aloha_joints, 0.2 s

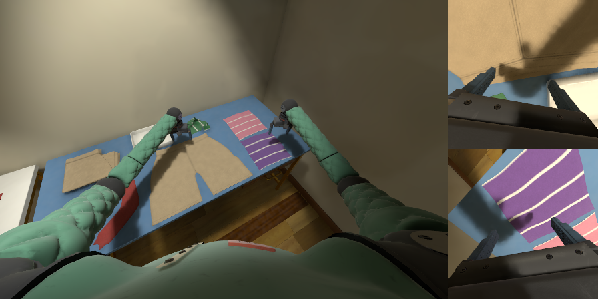R joints 31 36 -27 84 43 -99 18, 825 -415 937, 0 0 -100, 0 100 0, 110. L joints 37 25 -38 76 40 -95 27, 863 247 881, 0 0 -100, 0 100 0, 110. Torso joints 915. Base. Camera 143 -3 1667, 61 -4 -79, -6 -100 0
[0.649, 0.436, -0.672, 1.332, 0.692, -1.650, 0.466, 1.00, 0.548, 0.620, -0.468, 1.462, 0.755, -1.727, 0.310, 1.00, 0.915, 0.000, 0.000, 0.000]

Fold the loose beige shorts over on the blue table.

[0.648, 0.436, -0.672, 1.334, 0.691, -1.650, 0.467, 1.00, 0.547, 0.621, -0.468, 1.463, 0.756, -1.727, 0.310, 1.00, 0.915, 0.010, 0.019, -0.015]
